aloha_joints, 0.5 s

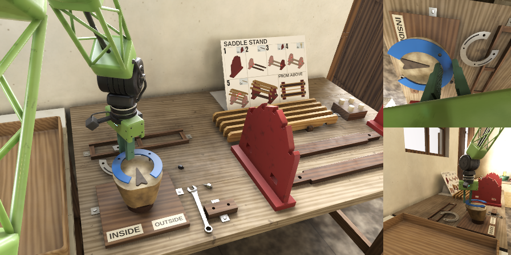R joints -11 30 113 0 37 43, 749 137 130, 0 0 -100, 52 85 0, 23. Torso joints 561. Base. Camera 173 -189 692, 79 21 -57, 30 -95 7
[-0.197, 0.532, 1.966, -0.004, 0.648, 0.748, 0.22, 0.561, 0.000, 0.000, 0.000]

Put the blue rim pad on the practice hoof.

[-0.195, 0.534, 1.975, -0.005, 0.629, 0.748, 0.00, 0.561, 0.000, 0.000, 0.000]
